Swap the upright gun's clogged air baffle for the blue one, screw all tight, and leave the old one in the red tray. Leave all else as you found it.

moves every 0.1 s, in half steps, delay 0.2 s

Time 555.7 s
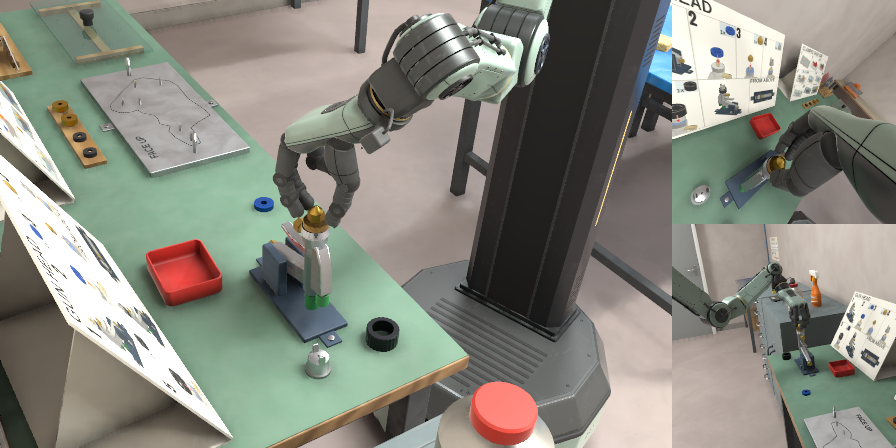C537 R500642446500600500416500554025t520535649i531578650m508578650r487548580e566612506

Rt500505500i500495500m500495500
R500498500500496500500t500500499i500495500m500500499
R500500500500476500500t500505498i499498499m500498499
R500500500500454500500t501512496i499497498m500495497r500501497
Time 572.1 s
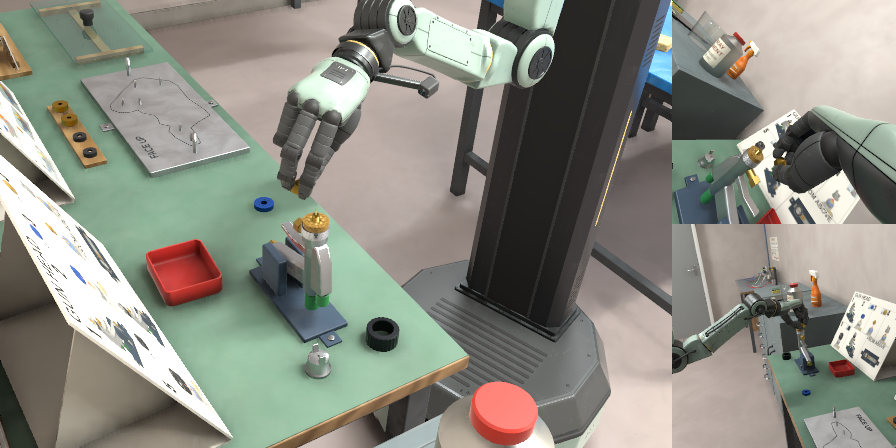C537 R494640457462584461468448421009t519541648i532568650m508570649r486552567e585636556

R457556575484524504500
R457562572493522493500
R459564565504522483500t501512497i497491497m500496499
R464560552509520478500t501513496i497490497m500495499
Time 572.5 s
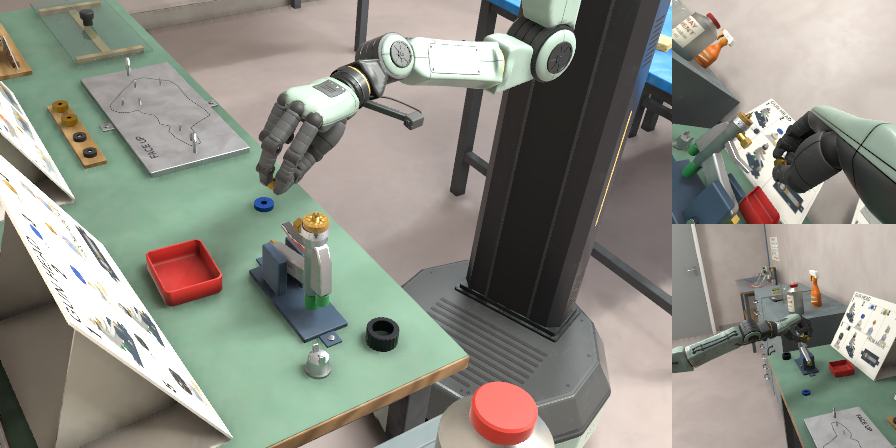C537 R486650472449573455461433436009t519541648i532568650m508570649r486552567e596637565

R470556541514518474500t502514495m500495498
R475552531517518471500i498489496
R479548525520516471500
R484544518520514471500
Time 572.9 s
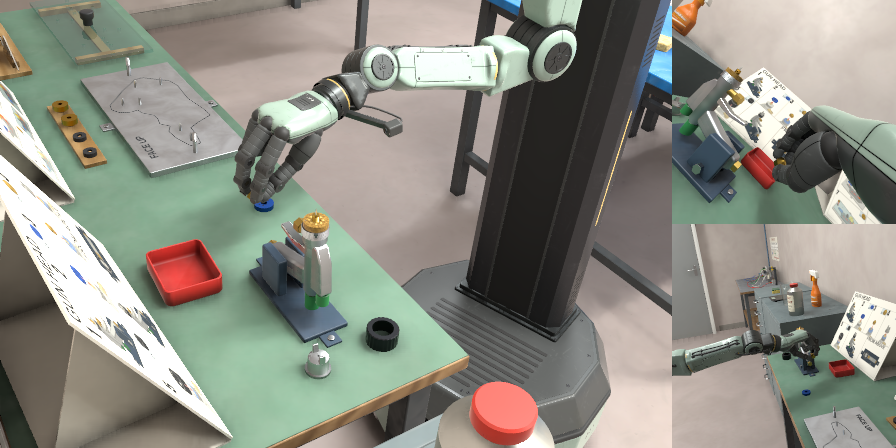C537 R479663484456583465442444441009t519542648i531569650m507570650r486552567e595637564

R487538512520514471500
R490534507520512471500
R491530502520512471500
R492528500518512472500
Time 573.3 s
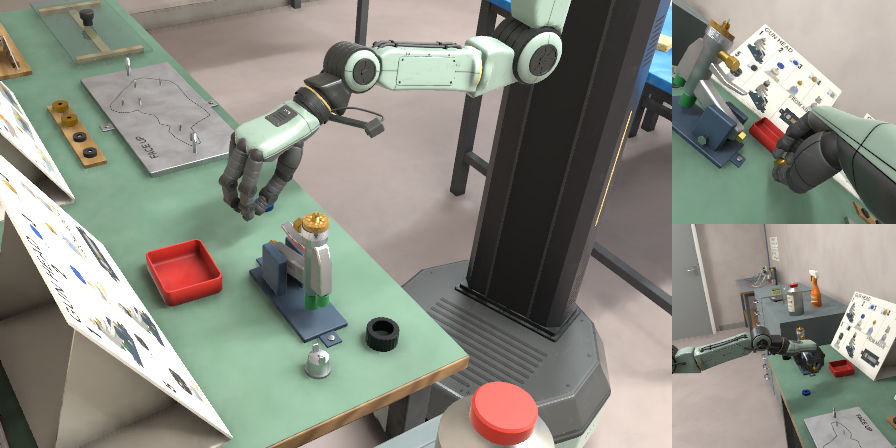C537 R476674489473594481425467442008t520542648i532568650m507570649r486552567e587637560

R493522498515510475500
R496516498514508479500
R499514499511506485500
R499516499506502492500t501511497i497490496m501496499
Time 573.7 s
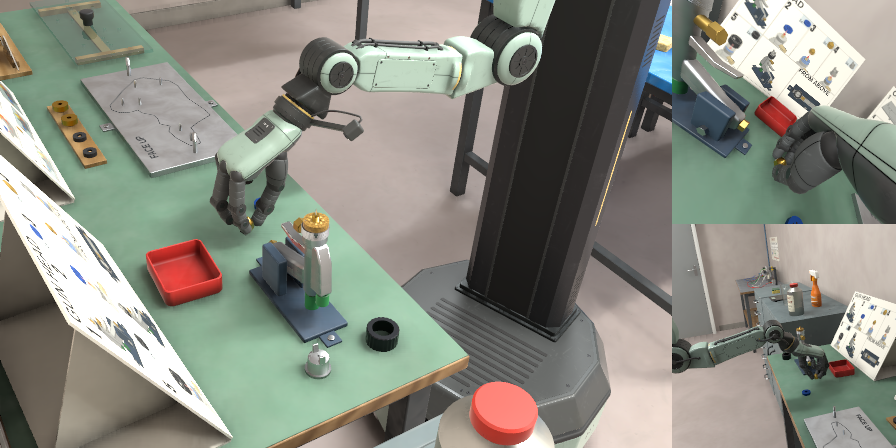C537 R475681490493600495416491446008t520542648i532568650m507570649r486552567e577635554

R500518500t501510497i497491496m501497499
R500510500t501509498i497492497m500498499
hold
hold
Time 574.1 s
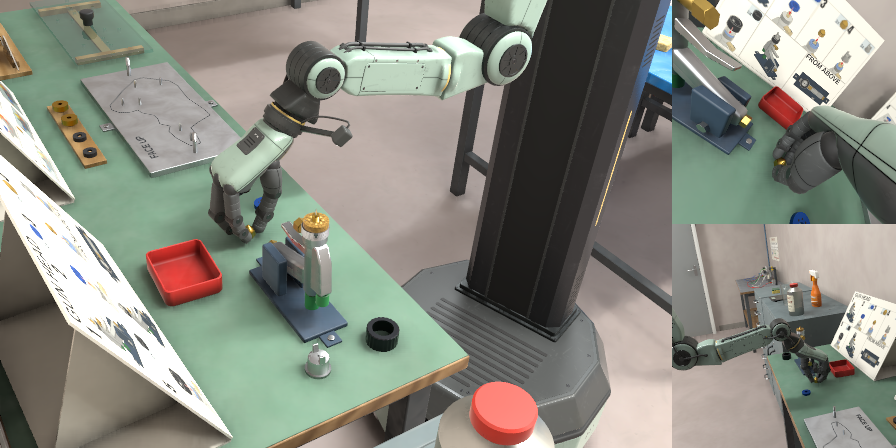C537 R475685490500600500415500448009t519541648i531568650m508570650r486552567e572633552

Rt501505499i499496499m500499500
Rt500500499i500499500m501500500
Rt500499500i500500499
Ri500501500m500501500
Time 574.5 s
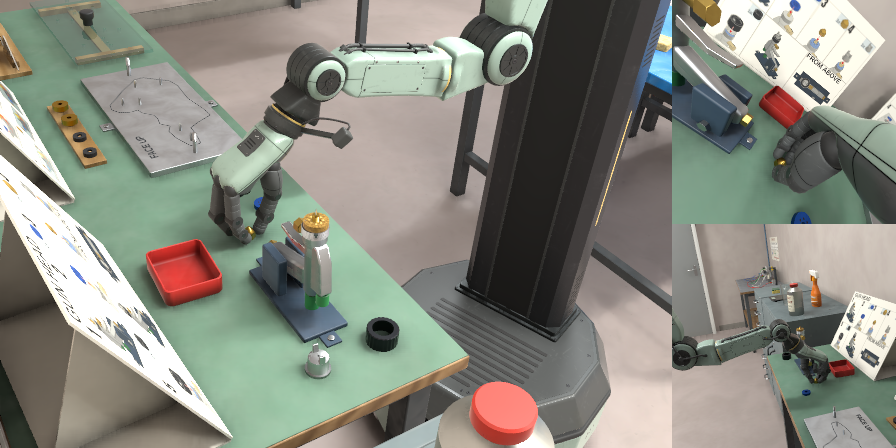C537 R475685490500600500415500448010t519541648i531569650m507570649r486552567e573633552

Rt500499500i500501500m500502500
Ri500501500m500502500
Rt500495500i500505500m500506500r500500501
R500498500t500491500i500513500m500511500r500498505
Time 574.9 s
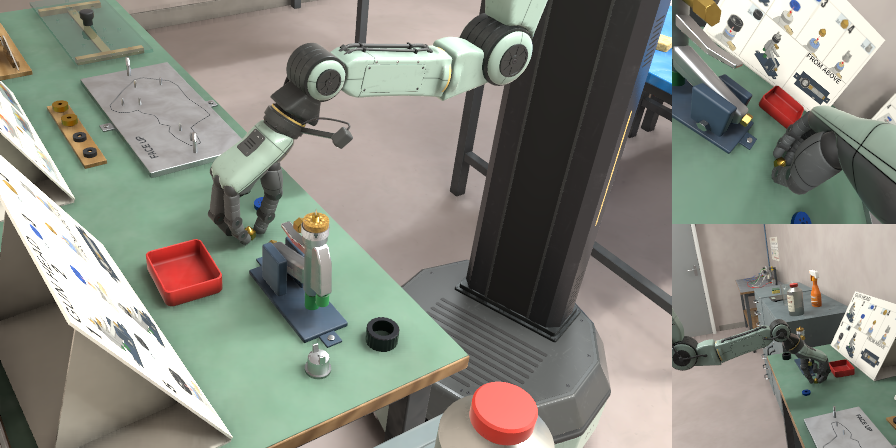C537 R475685490500600500415500448013t519539649i531570650m508571649r486552567e573634552

R500488500t500487500i500517499m500513500r501497508
R500476500499500501500t500488500i499514499m500511500r501497508
R501470501495502507500t500494500i499506500m500505500r500499506
R503468503491502514500t500499500r500500504
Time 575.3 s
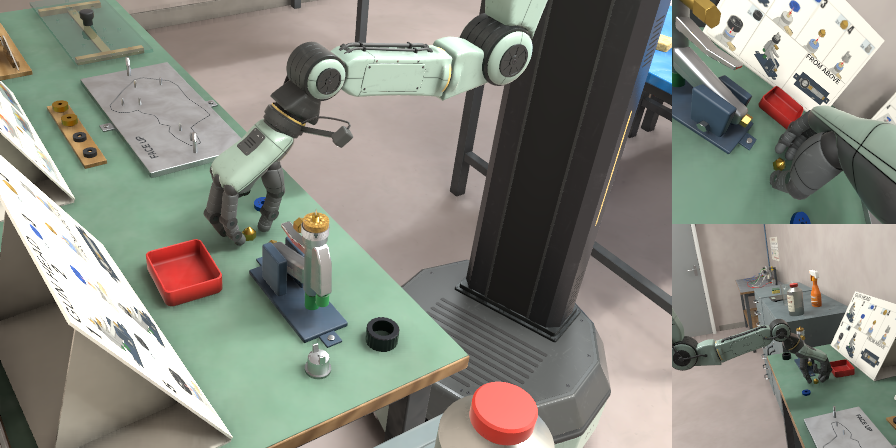C537 R475684490500600500415500448034t519529648i531582650m508582649r486549573e573634552

R504468502486502521500
R504466502482504525500i500499500
R507462502479504527500
R507454502477504529500
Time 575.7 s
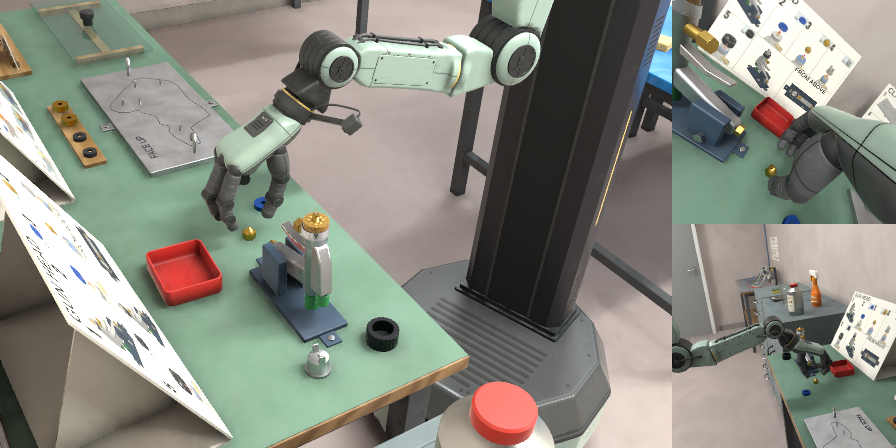C537 R475677490490599494414488450045t519524648i530588650m508587649r487548579e578635555

R508448500476506527500
R509446498475506526500
R510442493475504526500
R513434491473504524500
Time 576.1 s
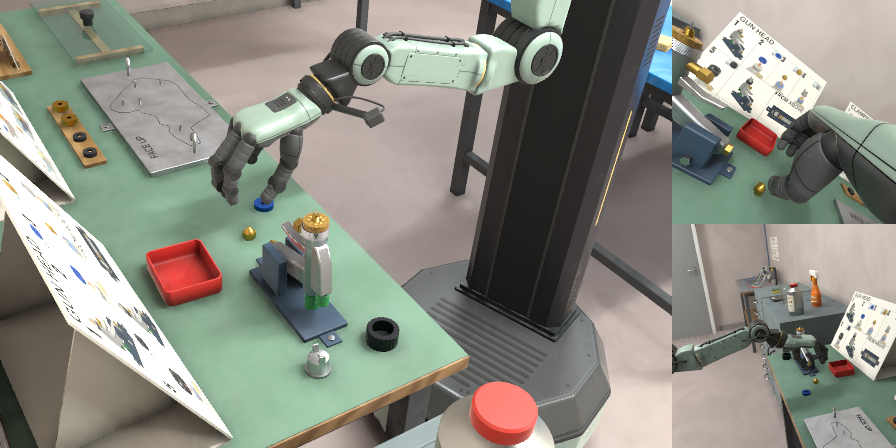C537 R475666490469593479418463457044t519524648i530588650m508587649r487548579e589637561

R516426482471504521500
R521420473471504519500
R526418460475504512500
R532424446481504503500
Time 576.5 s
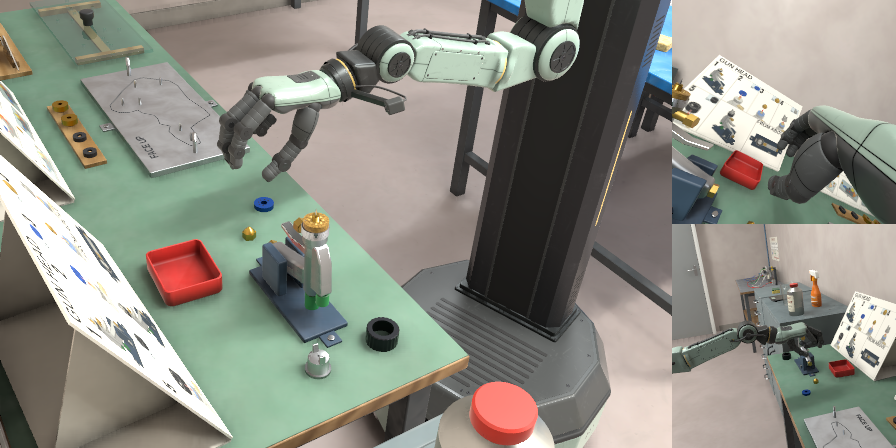C537 R477651487452579463425441470044t519524648i530588650m508587649r487548579e598637566

R538436432490504492500
R543452423498502483500
R543468420505502476500
R542484421513504472500
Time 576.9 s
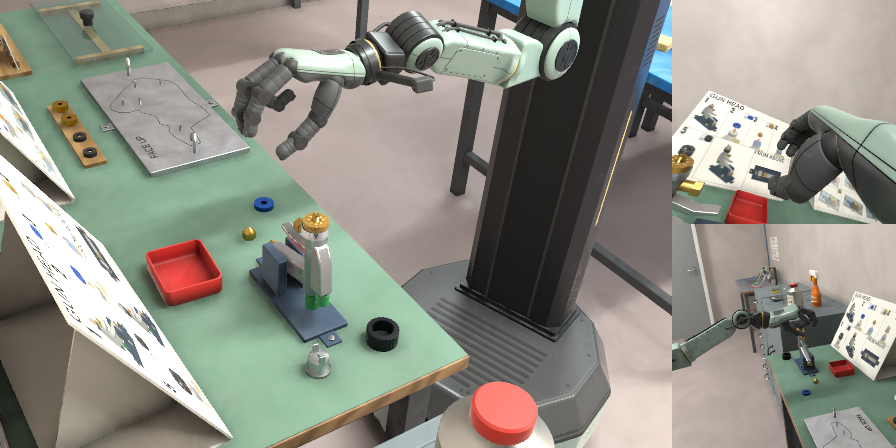C537 R484634475449573454426435481044t519524648i530588650m508587649r487548579e596637565

R536496427518504470500
R530506435521502470500
R525512444523502471500
R522516456525504471500
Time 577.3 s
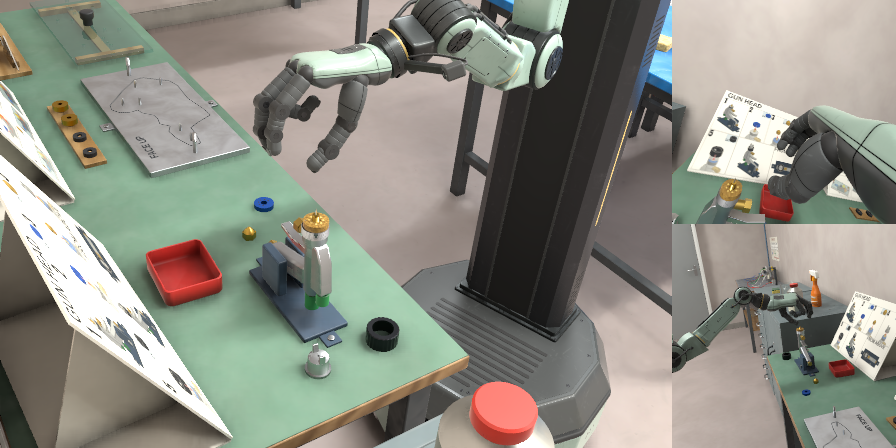C537 R493631458463585462414453479044t519524648i530588650m508587649r487548579e586636552

R516520467527504473500
R508524473525504474500
R504528480527502476500
R501528486525502477500
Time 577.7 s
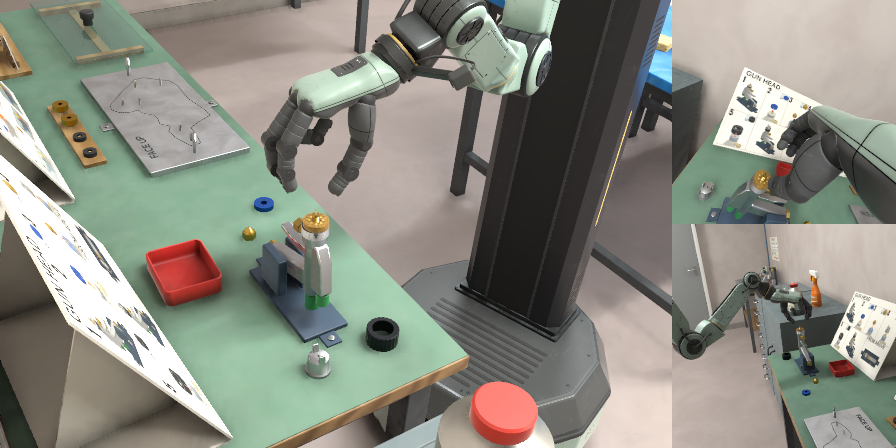C537 R499635449481596479406477476044t519524648i530588650m508587649r487548579e577631535

R499526493519502482500
R497526497513502491500
R499526499507502496500
R500522500
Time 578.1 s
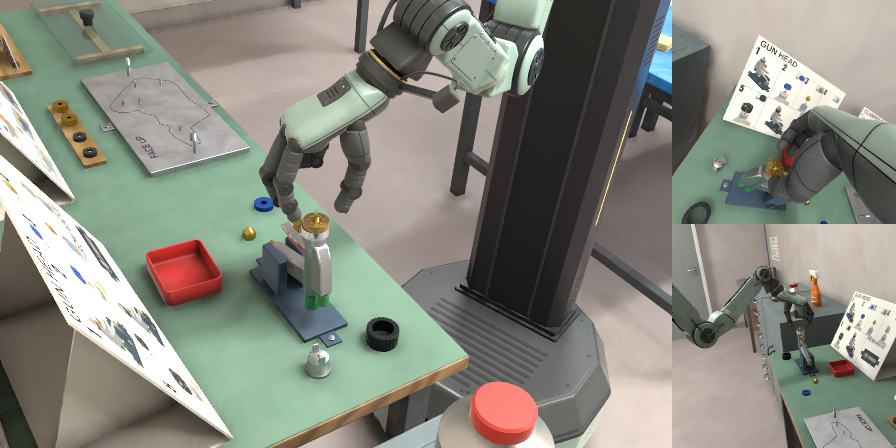C537 R500641446498600497403497475044t519524648i530588650m508587649r487548579e570625524

R501514501
hold
R500500500
hold
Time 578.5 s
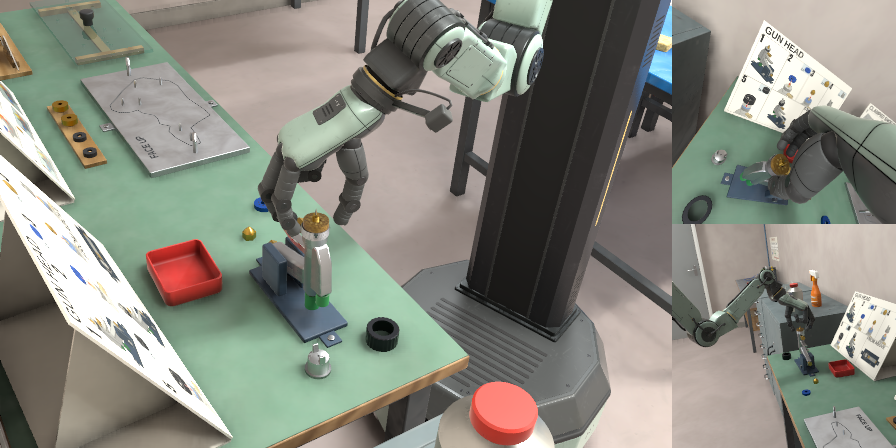C537 R500646446500600500403500476044t519524648i530588650m508587649r487548579e570625524

Rt500501500m500499500
Rt500504500i500496500m500496500
Rt500505500
Ri500496500m500496500
Rt500504500i500496500m500496500
Rt500503500i500496500m500496500
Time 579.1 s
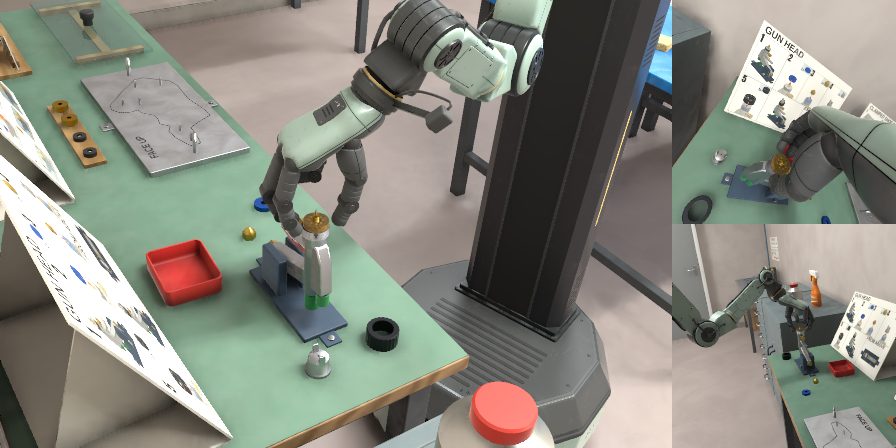C537 R500646446500600500403500476038t519528648i530585650m508584649r487548579e570625524

Rt500504500i500496500m500496500
Rt500504500i500496500m500496500
Rt500504500i500496500m500496500
Rt501500500i500501500m501500500
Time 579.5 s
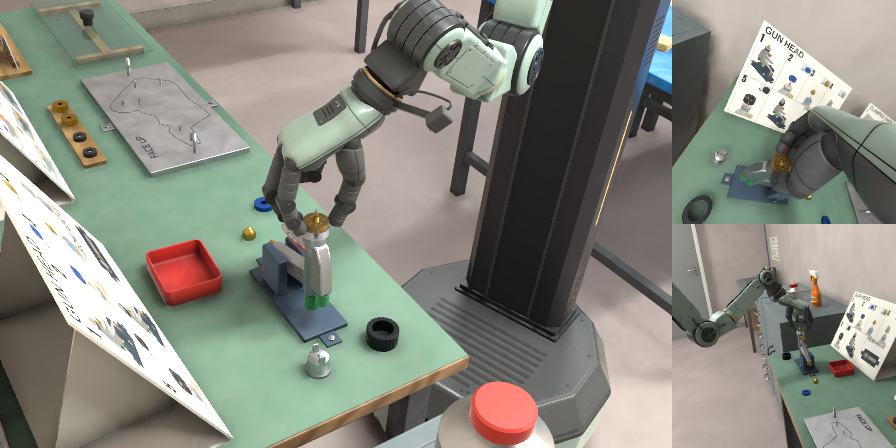C537 R500646446500600500403500476029t519532649i530580650m508579649r487548579e570625524

Rt500504499i500499500m500499500
Rt501508498i500497499m500497499r500500497
R500498500t500510498i499496499m500496498r500500496
R500488500i499496499
R500476500t500509498i499495499m500495498r500500497
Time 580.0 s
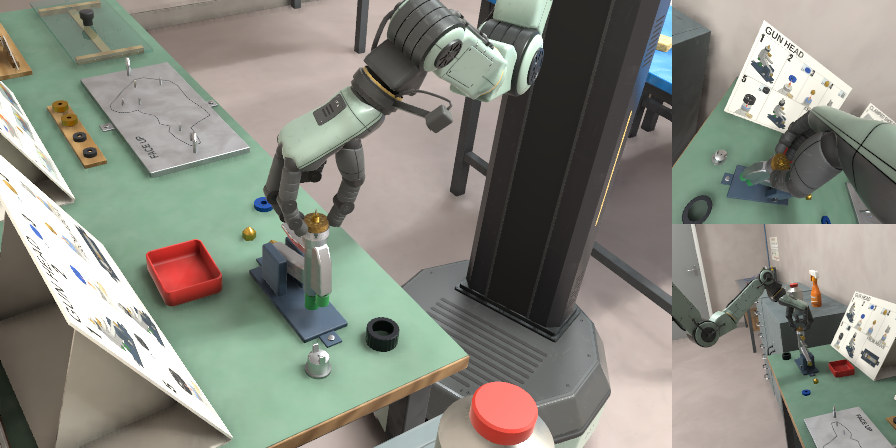C537 R500646446500600500403500476026t520534648i531579650m508578650r487548578e570625524

R501470501494502503500r500500497
R500468503487504509500t501509498r500500497
R500470506481506515500r500501497
R497470508477506519500
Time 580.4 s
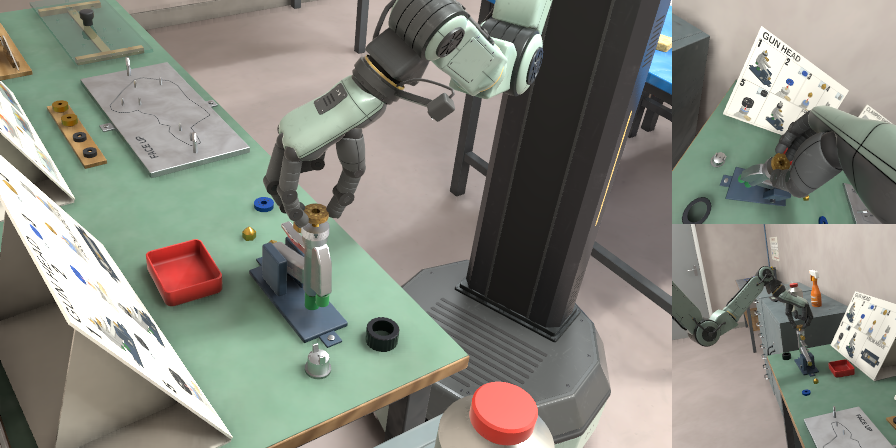C537 R500642446499600498403498477025t519534648i530578650m508577649r487548574e570624523

R490472509474508521500r500501497
R484474512471508521500
R475478514471508521500r500501498
R467482517471510521500
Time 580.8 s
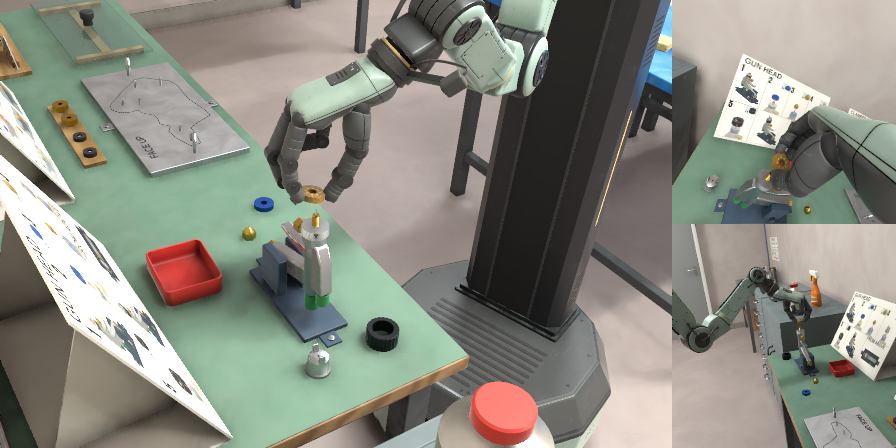C537 R498635447484597482403481484024t520534648i530578650m508577649r487550570e575628530

R455488519471510521500r500502499
R445494523472510523500
R434502528471512521500
R427510529471514521500
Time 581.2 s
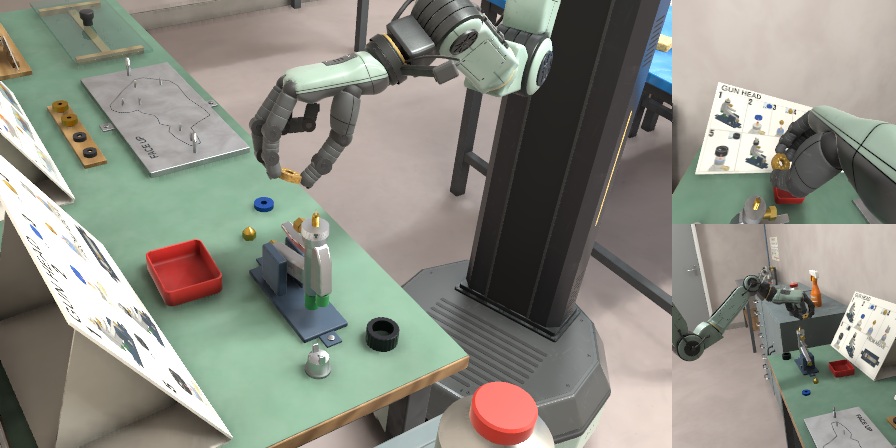C537 R490630450467587463407464496024t520534649i530578650m508577649r487551568e579632540

R419524530475514517500
R414540530480516510500
R420560528489516502500
R431574522497516494500
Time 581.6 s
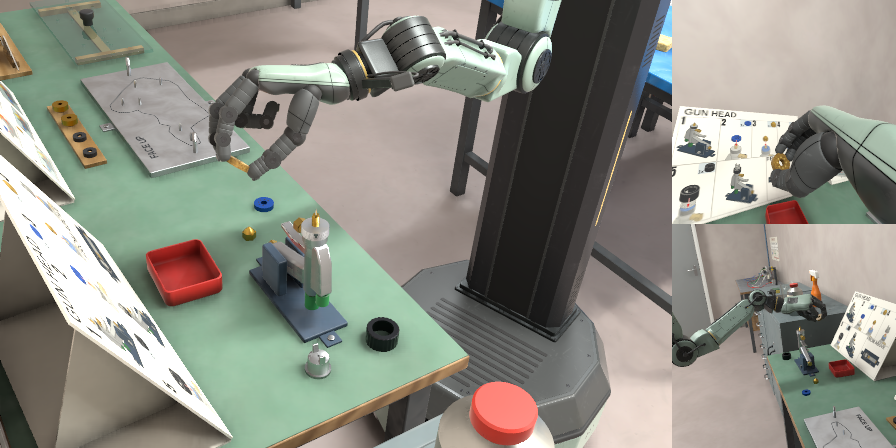C537 R474632456451572451414451513024t520534649i530578650m508577649r487552568e580634546

R447582516506516483500
R460586510514516477500
R474578505518514472500
R484564501520512471500
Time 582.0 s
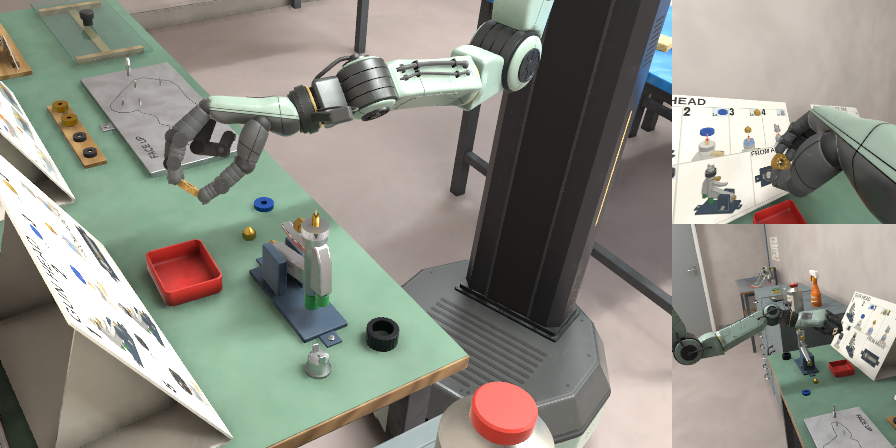C537 R458647461449573454414456525024t520534649i530578650m508577649r487552568e574632543

R490550498521512470500
R492540497523510468500
R493530495523508471500
R493526495523508471500
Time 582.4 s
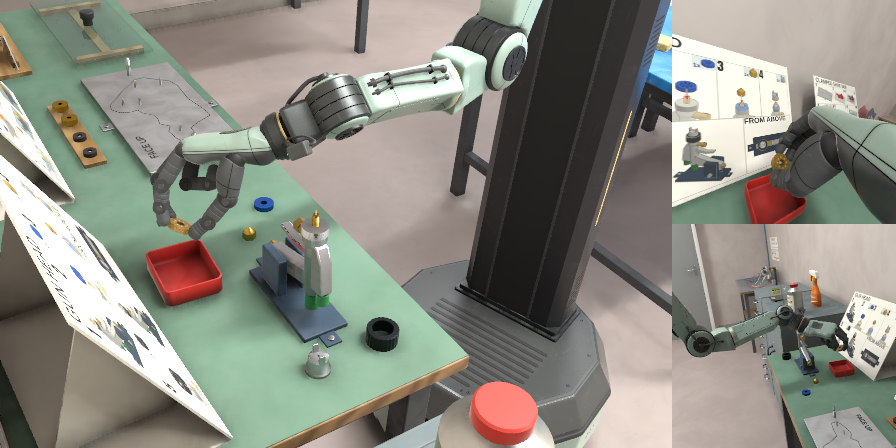C537 R455663462463588470409471529024t520534649i530578650m508577649r487552568e566628535

R494520497521510470500
R494514497521508473500
R497508497518506478500
R499504499514506482500
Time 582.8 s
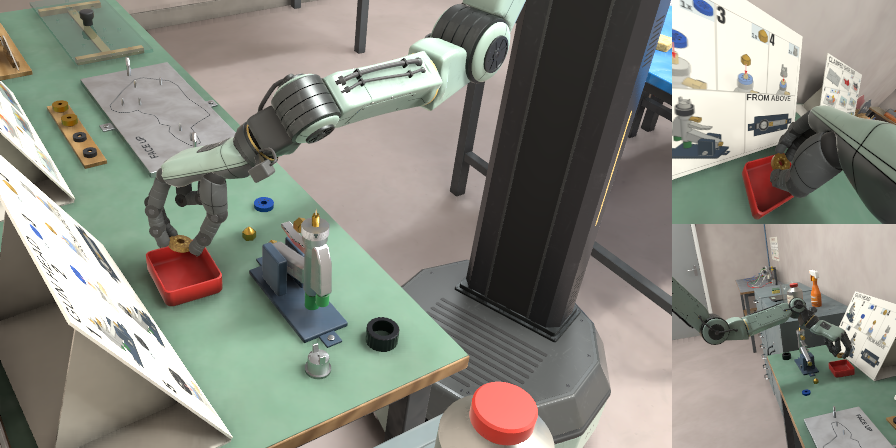C537 R454669462483598487406488532024t520534649i530578650m508577649r487552568e555619525

R497502497511504485500
R496500498508502488500
R499500499505502493500
R500500500
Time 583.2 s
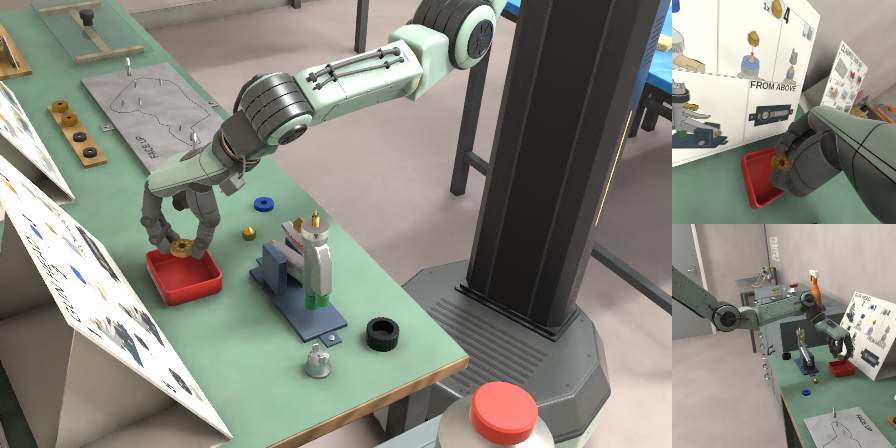C537 R454671462497600498406498535024t520534649i530578650m508577649r487552568e547610517

hold
hold
R503516506
R504534507
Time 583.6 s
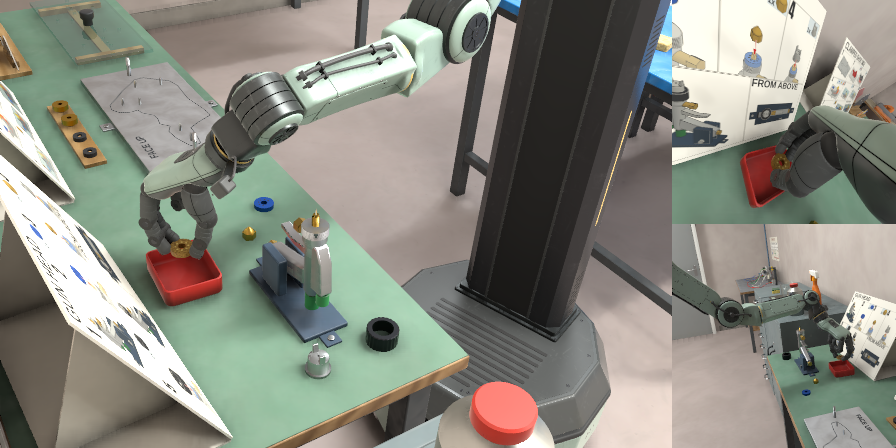C537 R454671462500600500407500536024t520534649i530578650m508577649r487552568e545608515

R504546507
R501548504
R501540501
R500524500
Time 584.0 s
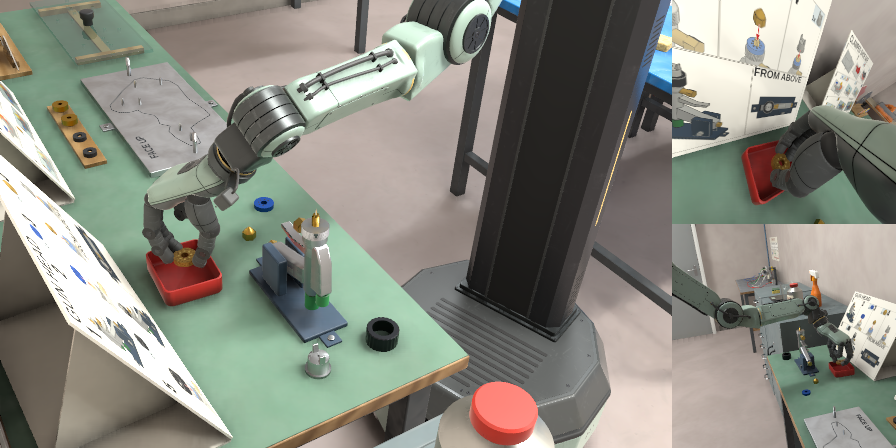C537 R454678463500600500407500536024t520534649i530578650m508577649r487552568e545609516

R500510500
hold
hold
Rt500507498i500496499m500497499
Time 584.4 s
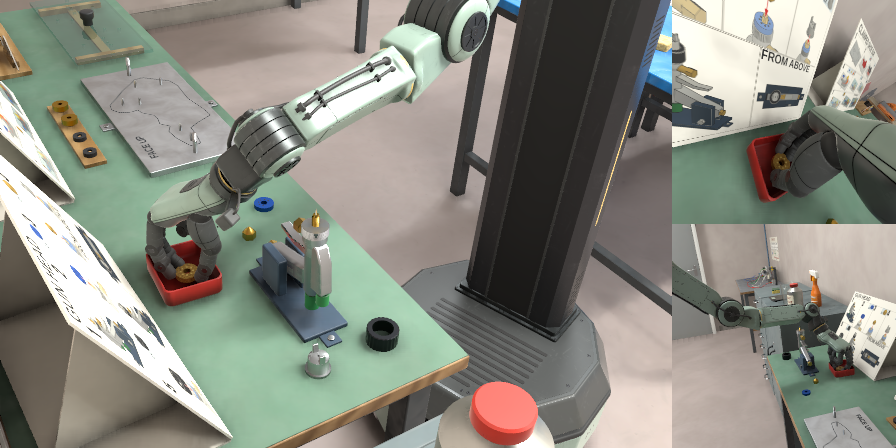C537 R454684463500600500407500536024t520534649i530578650m508577649r487552568e545608515

R500500500500498500500t500502500i500499500m500499500
Rt500499500i500501500m500501500
hold
Rt500499500i500501500m500501500
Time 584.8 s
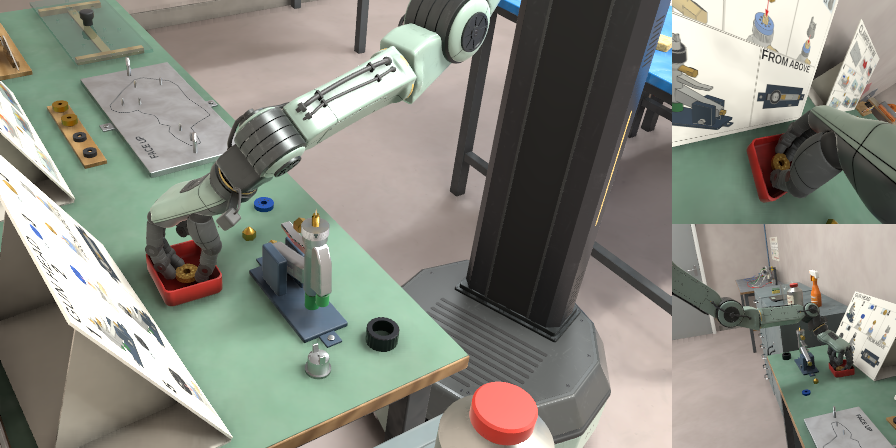C537 R455684463500600500406500535026t519533649i531578650m508578650r487552568e545608515

Ri500501500m500501500
hold
R500498500500502500500
R500486500r500499502
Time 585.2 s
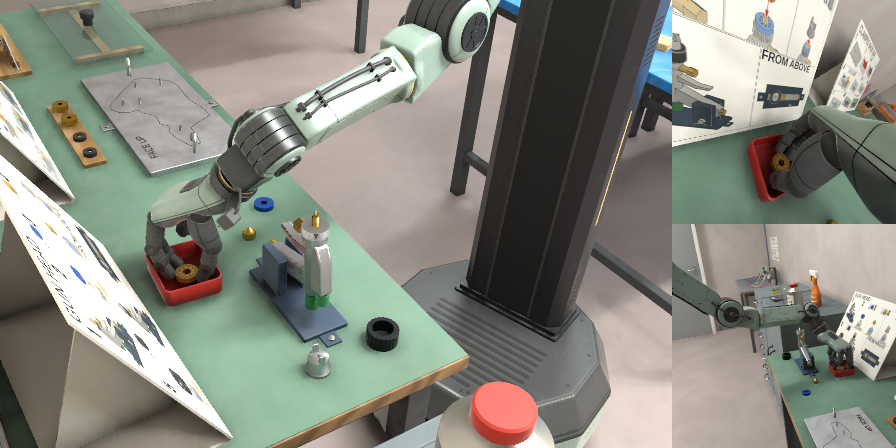C537 R454684463500600500406500535029t519532649i531580650m508579650r487552568e545608515

R500472500m500501500r500498506
R503460503r500497508
R504452507r500498508
R508462515r500499505
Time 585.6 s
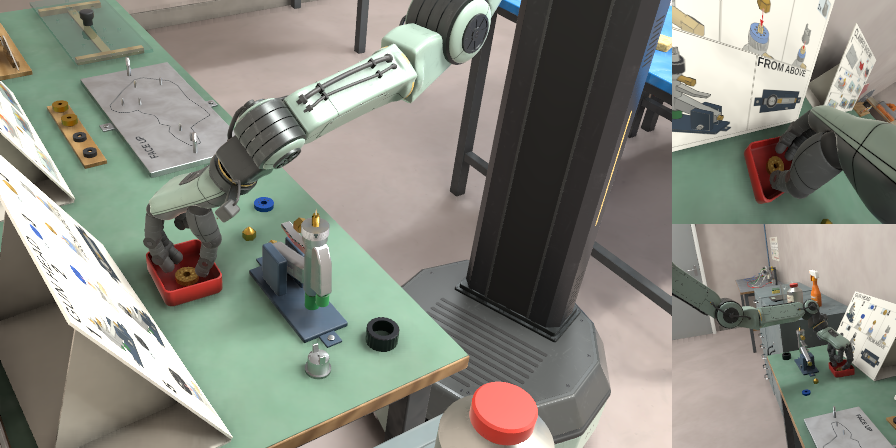C537 R454680463500600500407500536029t519532649i531580650m508580650r487550572e545609516

R509478519r500500503
R506492513
Rr500500501
hold
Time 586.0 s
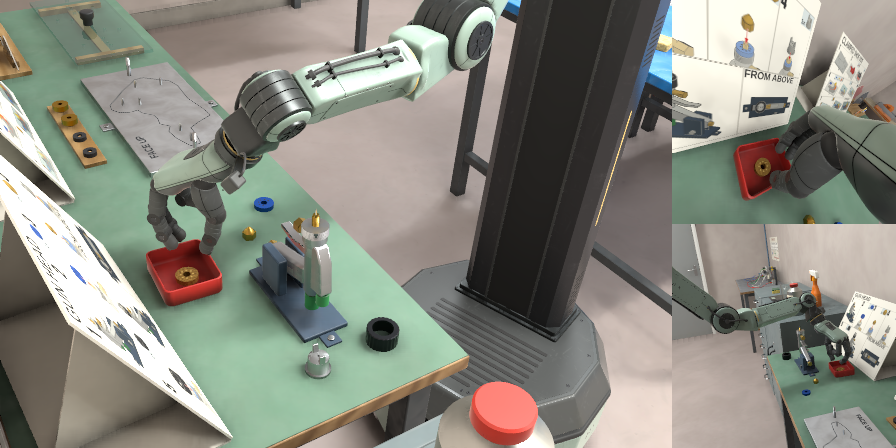C537 R456672466500600500407500536029t519532649i531580650m508580650r487549579e548612519

hold
Rt500499500i500501500
Rt500495501i499507502m499496498
Rt500482502i497521503m498481484
Rt500468501i493534500m499475464
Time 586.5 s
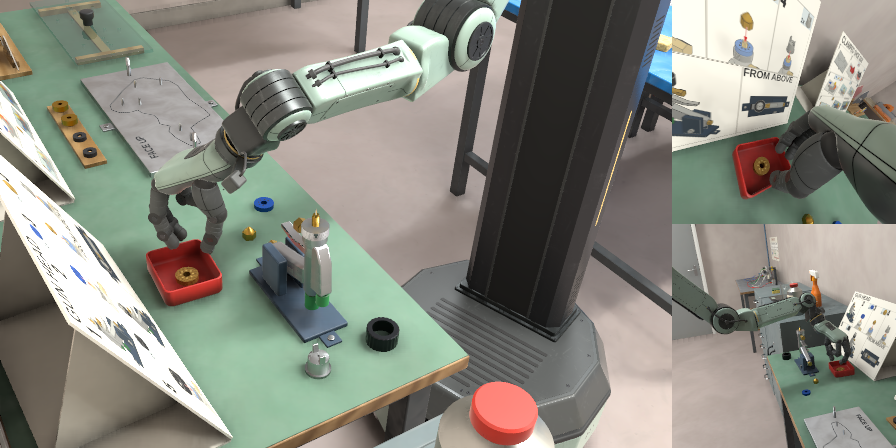C537 R456672467500600500407500536030t519532649i531580650m508580650r487548579e548613519

Rt501467499i494532497m501480452
Rt500474497i493522496m501492461
Rt500486497i495510497m501498482
Rm500500493
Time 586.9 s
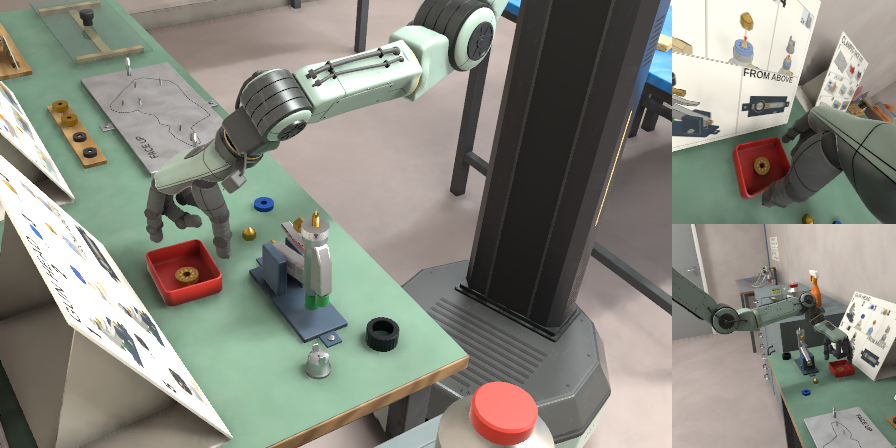C537 R456672467500600500407500536064t519501651i525615651m507554611r487548579e548613519

Rm500500497
hold
hold
hold
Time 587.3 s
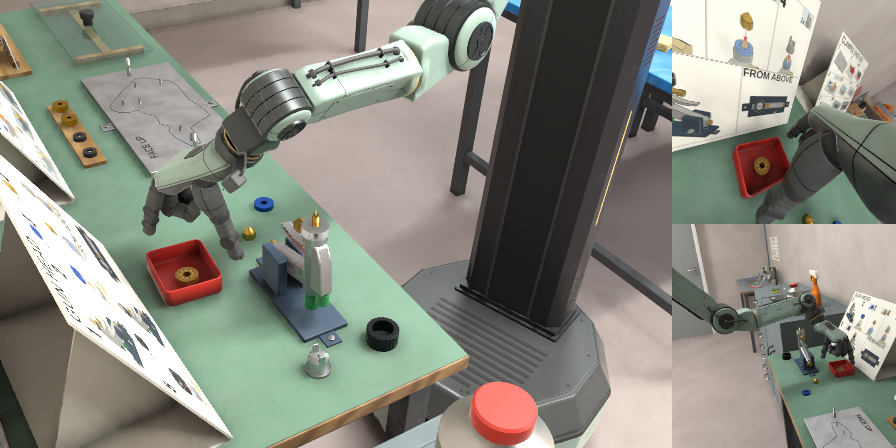C537 R456672467500600500407500536082t519487648i520625648m508552590r487548579e548613519

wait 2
R500498500497500506500t500503501i500491502
R501494501492500510500t500506501i500488501
R504492504491500514500t500509501i500487501
R504486504489500518500t500510500i500490500
R506478503483498523500t500510500i500490500
